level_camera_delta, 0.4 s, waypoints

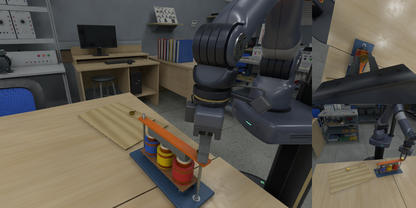R 106 242 298, 0 100 0, -30 0 -95, 26. Base. Camera 1160, 0 39 92, 100 -1 0

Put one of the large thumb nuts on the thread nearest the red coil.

R499501500500603500492 B500500500
